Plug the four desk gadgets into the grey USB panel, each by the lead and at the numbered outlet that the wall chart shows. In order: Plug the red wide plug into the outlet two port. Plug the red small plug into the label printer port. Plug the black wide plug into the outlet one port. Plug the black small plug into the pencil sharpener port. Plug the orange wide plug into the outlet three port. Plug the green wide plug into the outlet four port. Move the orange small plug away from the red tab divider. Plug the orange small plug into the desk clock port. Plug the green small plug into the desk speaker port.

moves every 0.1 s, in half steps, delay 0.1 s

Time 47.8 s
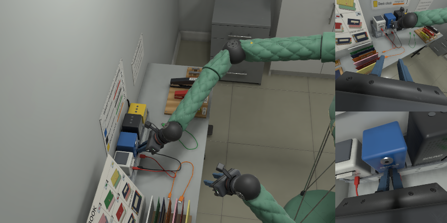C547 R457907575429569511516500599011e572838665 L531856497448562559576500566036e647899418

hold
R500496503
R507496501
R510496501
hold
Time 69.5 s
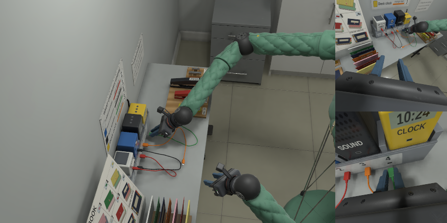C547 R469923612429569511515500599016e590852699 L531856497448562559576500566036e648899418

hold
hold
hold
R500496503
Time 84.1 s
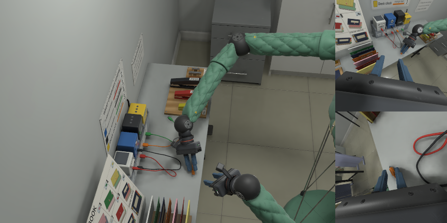C547 R518928558517573434416546529032e583846690 L531856497448562559576500566036e647899418

R502494504499502510500e498496499
R502494504498502514500
R503492503500500516500
R502494504500500516500
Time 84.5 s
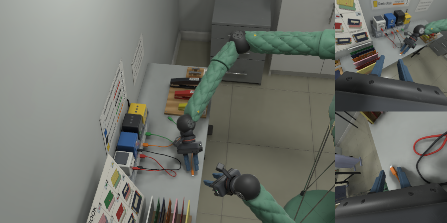C547 R518927559512573433413540529034e583844691 L531856497448562559576500566036e648899418

R502494504500502516500
R502496504501502514500
R502492501501502514500
R502494501500502516500
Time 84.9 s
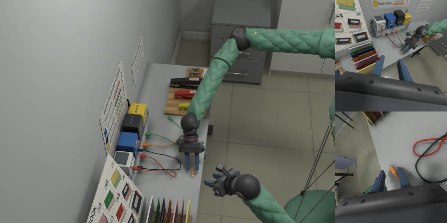C547 R518927559503575433410531530034e584841694 L531856497448562559576500566036e648899418

R503494503500500516500
R502494504500500516500
R502492504498502514500
R505494504499502513500
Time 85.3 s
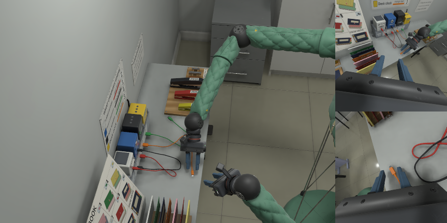C547 R518926559494574433407520531034e584838696 L531856497448562559576500566036e648899418

R503494503501502514500
R502492501500502516500
R503492503500502516500
R502492504500500516500e495488496
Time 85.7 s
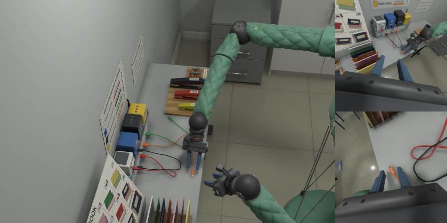C547 R518925560486573433406511532034e584834697 L531856497448562559576500566036e648899418

R503494503501500514500e492486491
R503494503499502513500
R504494501499502510500
R503494503499500507500
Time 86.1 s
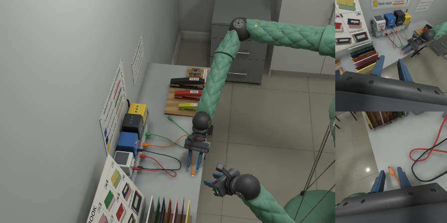C547 R518925560478571433405502532034e583829697 L531856497448562559576500566036e647899418

hold
hold
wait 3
R506496500
hold
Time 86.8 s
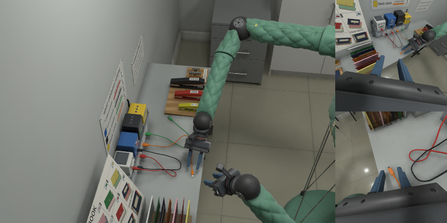C547 R518924560477571433405500532034e583828698 L531856497448562559576500566036e647899418

hold
hold
R503500500502496501495e495510488
R501500498503490500500e496514489
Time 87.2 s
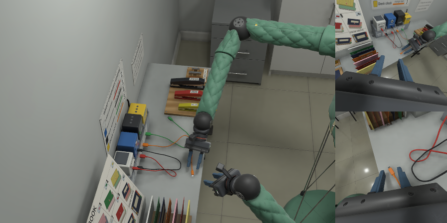C547 R518924560477571433405500532034e583828698 L531856497448562559576500566036e647899418

R503500497503486500500
R504502498500486500500
R503502500500486500500
R501502498502486501500
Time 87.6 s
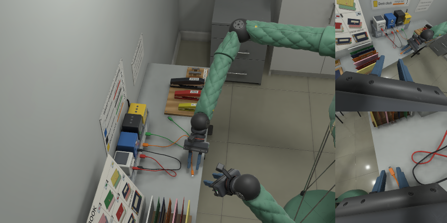C547 R518925559484572432403500523029e583831697 L531856497448562559576500566036e647899418

R503500497503486500500
R503502497501488498500
R501500498500488500500
R503502500500486500500
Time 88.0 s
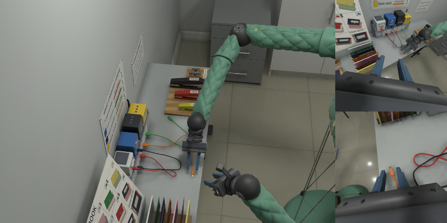C547 R518926559490572432401500514029e584837697 L531856497448562559576500566036e647899418

R501504498502488501500
R501510498503492500500
R502512494
R502514494
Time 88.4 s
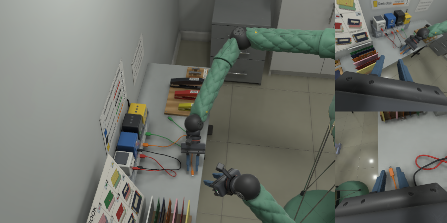C547 R518928558496573432400500506029e584841695 L531856497448562559576500566036e647899418

R501508498
R502502501
hold
R503496500499500502471
hold
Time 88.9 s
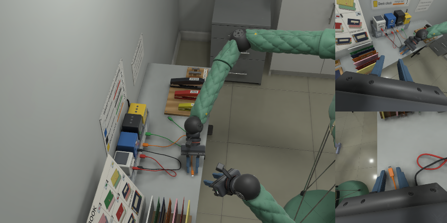C547 R518930557496573432400500506029e584843694 L531856497448562559576500566036e647899418

hold
hold
hold
hold
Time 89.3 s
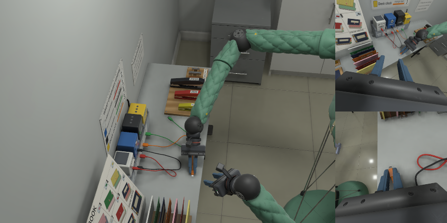C547 R518930557495573432400499506011e584843694 L531856497448562559576500566036e647899418

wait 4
R500496503
hold
hold
hold
R503478503500502500500
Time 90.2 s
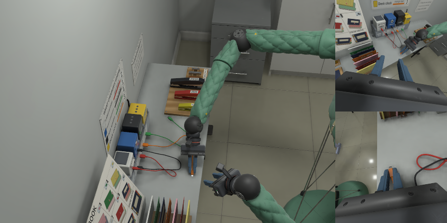C547 R518930557495573432400499506011e584843694 L531856497448562559576500566036e647899418

R502458504500504500500e494476500
R500436506500506500500e492458503
R502428507500508500500
R499430513500512500500
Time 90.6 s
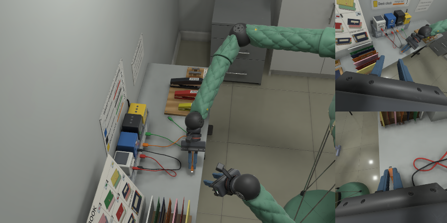C547 R518921558493573432400499509011e584837696 L531856497448562559576500566036e647899418

R496438520500518500500
R487458539500530500500
R478478558500542500500
R479488564500546500500e505448515
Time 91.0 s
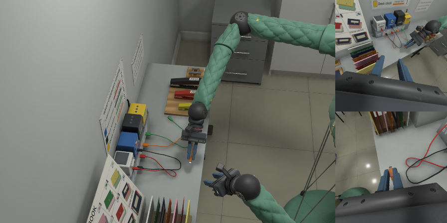C547 R515911564481573434404500527011e584823700 L531856497448562559576500566036e647899418

R481490558500544500500e516494527
R479492564500548500500e527542539
R472494571500552500500
R463490579499556502500
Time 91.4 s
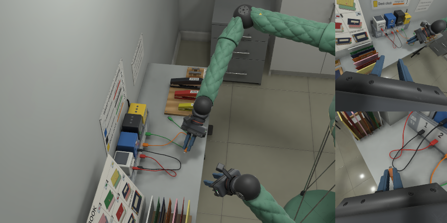C547 R510910577461573444418500557011e588818708 L531856497448562559576500566036e647899418

R454490580499558502500
R447492582499558502500e519552514
R439492582499558502500e509538502
R433490585500558500500e502532494
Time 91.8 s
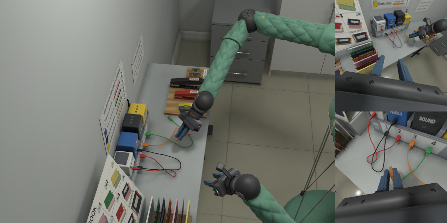C547 R500908594442573464447500585011e596831716 L531856497448562559575500566036e648899418

R432494587500558500500e495530485
R429492587502558501500e489520480
R433496585502556501500e484522473
R439492576500550500500e481516470
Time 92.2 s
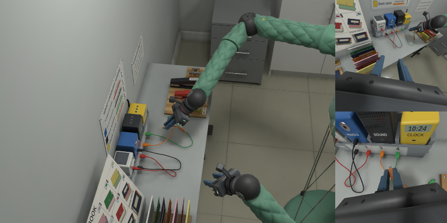C547 R485908612432573490486500599011e597836716 L531856497448562559575500566036e648899418

R450494563500542500500e479510469
R461494545500532500500
R469496529502518501500
R471496518502508501500
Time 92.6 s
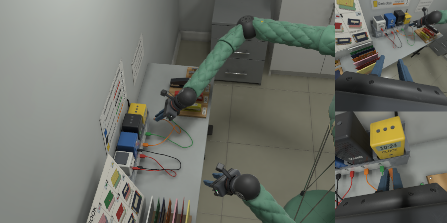C547 R475907624432573509513501599011e594838712 L531856497448562559576500566036e648899418

R474496509
R480496504
hold
R499498502
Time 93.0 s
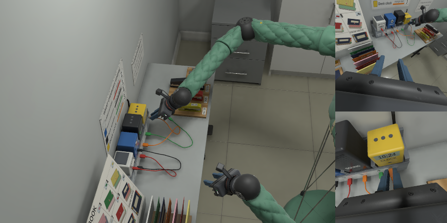C547 R470907625432572510515500599011e592838710 L531856497448562559576500566036e648899418

hold
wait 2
R502496501
R497496503
R493496505
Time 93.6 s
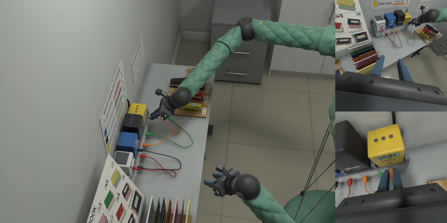C547 R469907625432572510515500599011e592838709 L531856497448562559576500566036e648899418

R492496503
R492496503
R493496502
R493496502
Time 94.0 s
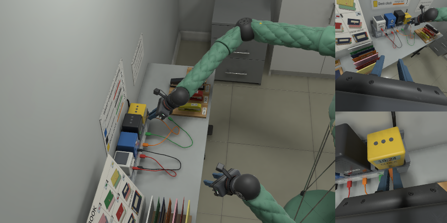C547 R467907626432572510515500599011e592838709 L531856497448562559576500566036e648899418

R493496502
R492496503
R490494505
R488494505
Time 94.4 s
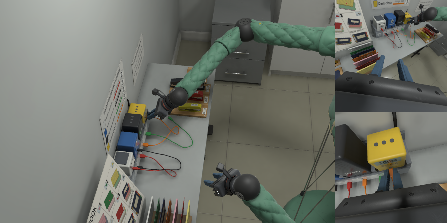C547 R466907626432573510515500599011e591838708 L531856497448562559576500566036e648899418

R485494505
R485494505500502503500
hold
hold
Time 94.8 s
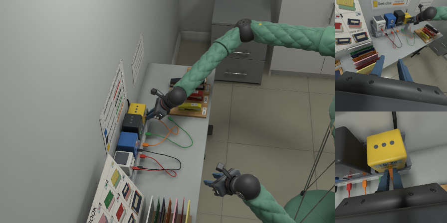C547 R464907626433574511516500599011e590838707 L531856497448562559576500566036e648899418

R500496503e495498493
R507496501e497500495
R510496501
hold
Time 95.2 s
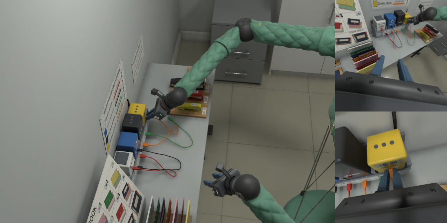C547 R465907626432573511516500599011e590837707 L531856497449562559575500566036e647899418

hold
hold
R504496501500500500515
hold
hold
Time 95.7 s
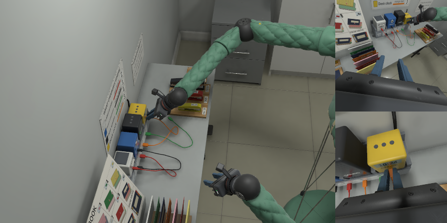C547 R465907626432572511516500599011e591837707 L531856497448562559575500566036e648899418

hold
R503494503
R510484501
R521472500500500500492
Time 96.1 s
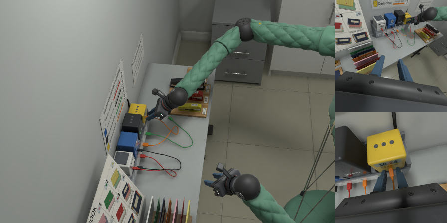C547 R465907626432572511516500599026e591837707 L531856497448562559576500566036e648899418

R531468504500506500500
R542474510500514500500
R550502525499528502500
R559530539500540503500e506526500
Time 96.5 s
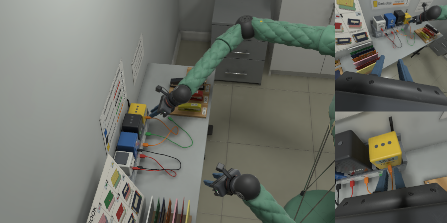C547 R471902626432572514520500598018e592836711 L531856497448562559576500566036e648899418

R566550547502550501500
R566552549503552503500
R567552548503554503500
R563548544502550501500
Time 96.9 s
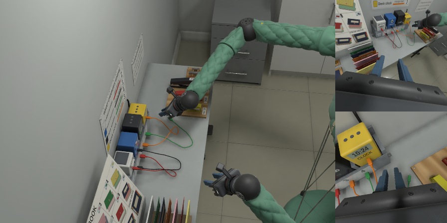C547 R484911635439571535550500587018e595842712 L531856497448562559576500566036e648899418

R548546536502540501500
R529544528502528501500
R513538519502516501500
R504528511500508500500
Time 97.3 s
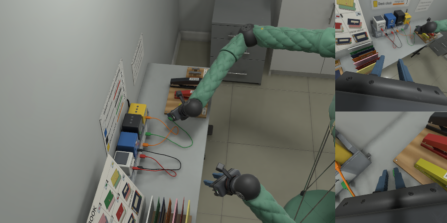C547 R493920643451570551572500569018e597850711 L531856497448562559576500566036e648899418

R500512506500504500500
hold
R503498503
hold
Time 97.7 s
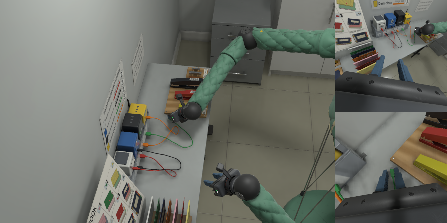C547 R493925644453570554575500566018e597852709 L531856497448562559576500566036e648899418

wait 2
R502500501500500500505
R502504501e491502486
R500508503500502500500
R499508504
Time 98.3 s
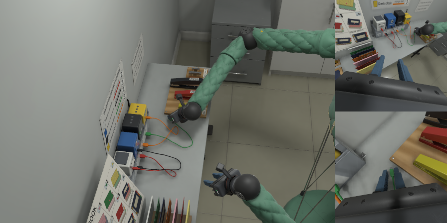C547 R493925644453570554575500566023e596852709 L531856497448562559576500566036e648899418

R500508503
R500508503
R500508503
R500510503
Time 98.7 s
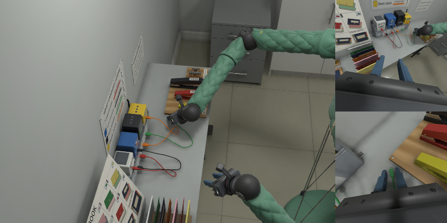C547 R493928644453570554576500565023e596853708 L531856497448562559576500566036e647899418

R500510503500502500500
R500506503
R502502501
hold
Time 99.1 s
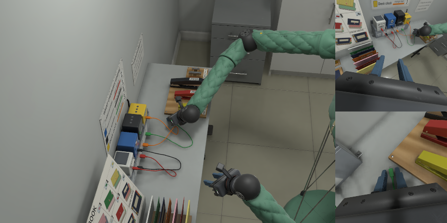C547 R492930645454570555576500565023e596854708 L531856497448562559576500566036e647899418

hold
R502496501
R502496501500500500477
hold
hold
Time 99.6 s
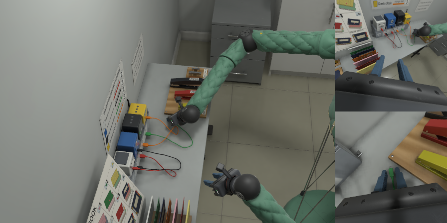C547 R492930645454570555576500565023e596854707 L531856497448562559576500566036e647899418

hold
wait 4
R503480500499498502500
R504460498499494502500
R505440494500490500500
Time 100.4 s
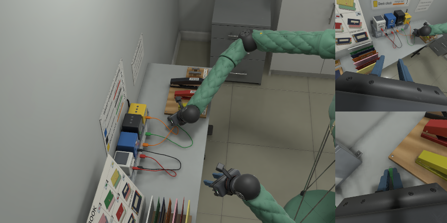C547 R492929645454570554576500565011e596854708 L531856497448562559576500566036e647899418

R512430489500486500500
R524426476500480500500e501462520
R537426458500472500500
R537430437500466500500
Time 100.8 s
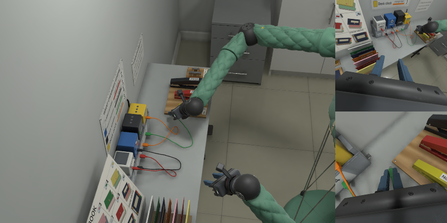C547 R494916642448570549569500573011e597847713 L531856497448562559576500566036e648899418

R524438420500464500500
R499454401500464500500e471480469
R473472391500464500500e458488448
R452488397500468500500e456496438
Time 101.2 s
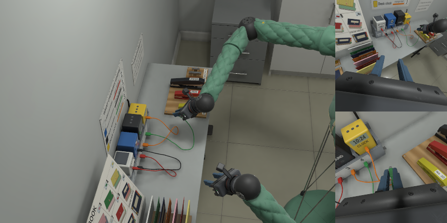C547 R499904625437570535548500587011e596841713 L531856497448562559575500566036e648899418

R437498411497470500500e459500438
R423506427497470500500
R417514446499474502500
R422514464499480502500
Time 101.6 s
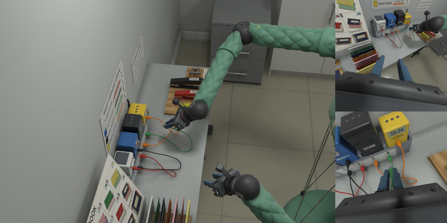C547 R486904606432570520528500596011e587839701 L531856497449562559576500566036e647899418

R433514473499484502500
R448508487499490502500e482504460
R460504497500494500500
R469498505
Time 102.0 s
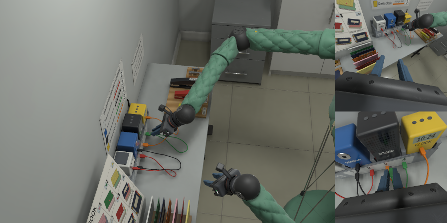C547 R471907599429570512517500599011e583840693 L531856497448562559576500566036e647899418

R478498507
R486496507
hold
hold
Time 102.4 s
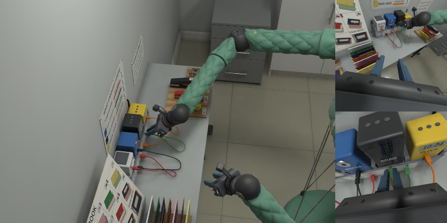C547 R465907600430570511515500599011e582840691 L531856497448562559575500566036e648899418

R504498501
hold
hold
hold
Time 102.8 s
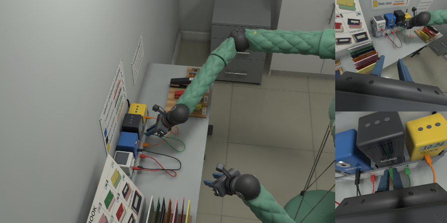C547 R465907600430570511515500599011e582840691 L531856497448562559576500566036e648899418

R503498503
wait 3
R502496501
R496496502
R493496502
R492496503
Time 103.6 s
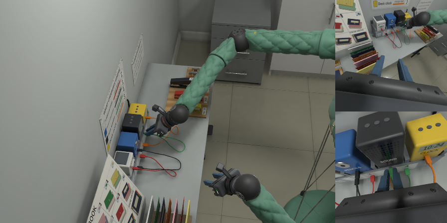C547 R465907600430570511515500599011e582840690 L531856497448562559576500566036e648899418

R495496503
R493496505
R492496503
R492496503
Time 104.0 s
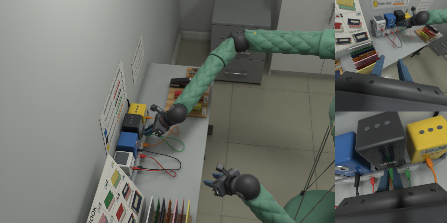C547 R463907600430570511515500599011e581840690 L531856497448562559576500566036e648899418

R492496503
R489496504500500503500
R486496504
R485496505
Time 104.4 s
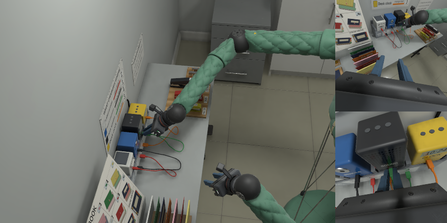C547 R462907600430570511515500599011e581840689 L531856497448562559576500566036e648899418

R485496505
hold
hold
R500496503
R507496501
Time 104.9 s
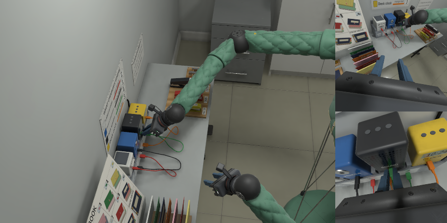C547 R461907600430570511516500599011e581840688 L531856497448562559576500566036e647899418

R510496501
hold
hold
hold
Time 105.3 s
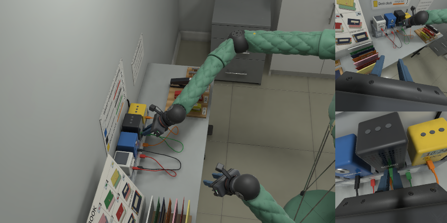C547 R461907600429569511515500599011e581840689 L531856497448562559575500566036e648899418

hold
R504496501498500499515
hold
R504496501500500500500
hold
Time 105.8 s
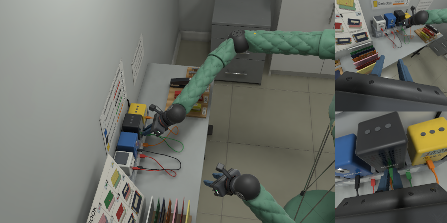C547 R461907600429570510515501599017e581840689 L531856497448562559576500566036e648899418

R504492501
R513480501
R525464498500500500540e497484503
R545452494500500500540e502476515
